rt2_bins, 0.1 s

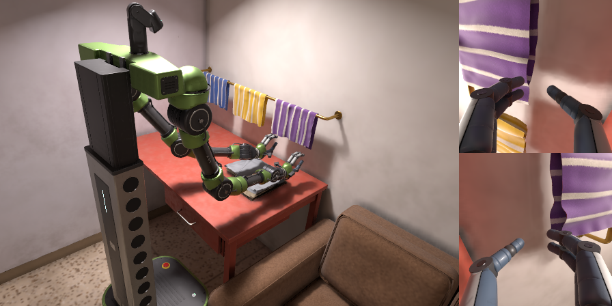R 789 -265 930, 94 -7 33, -33 2 94, 36, tips 0 -27 146, 12 26 147, -12 26 146. L 798 -72 963, 94 -7 32, 32 -3 -95, 36, tips 0 27 145, 12 -26 147, -12 -26 147. Base. Camera -538 -1050 1747, 62 62 -47, 72 -69 4

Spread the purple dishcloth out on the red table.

0 128 128 128 128 128 128 182 128 128 128 128 128 128 128 128 128 129 125 131 128 128 128 182 128 128 128 128 128 128 128 128 128 128 128 128
